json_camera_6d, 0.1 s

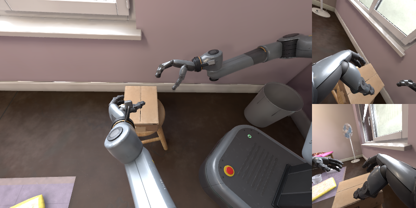R 47 -103 643, -61 78 13, -79 -62 3, 73, tips 17 1 124, 28 93 125, 6 90 125, -16 90 122. L -94 -8 556, 42 -37 83, 91 16 -39, 74, tips 17 -2 124, 28 -92 125, 6 -92 125, -16 -89 122. Camera 970, 5 -56 -83
{"right": {"position": [0.047, -0.103, 0.643], "rotation": [-0.107, 0.082, -0.991, -0.785, -0.618, 0.033], "gripper": 0.073, "thumb": [0.017, 0.001, 0.124], "index": [0.028, 0.093, 0.125], "middle": [0.006, 0.090, 0.125], "ring": [-0.016, 0.090, 0.122]}, "left": {"position": [-0.094, -0.008, 0.556], "rotation": [-0.011, -0.913, -0.407, 0.907, 0.163, -0.389], "gripper": 0.074, "thumb": [0.017, -0.002, 0.124], "index": [0.028, -0.092, 0.125], "middle": [0.006, -0.092, 0.125], "ring": [-0.016, -0.089, 0.122]}}

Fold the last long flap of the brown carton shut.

{"right": {"position": [0.057, -0.108, 0.641], "rotation": [-0.104, 0.080, -0.991, -0.788, -0.615, 0.033], "gripper": 0.096, "thumb": [0.017, -0.013, 0.122], "index": [0.029, 0.104, 0.124], "middle": [0.006, 0.107, 0.124], "ring": [-0.018, 0.106, 0.121]}, "left": {"position": [-0.095, -0.005, 0.548], "rotation": [-0.011, -0.913, -0.408, 0.905, 0.164, -0.392], "gripper": 0.096, "thumb": [0.017, 0.013, 0.122], "index": [0.029, -0.105, 0.124], "middle": [0.006, -0.107, 0.125], "ring": [-0.018, -0.107, 0.121]}}
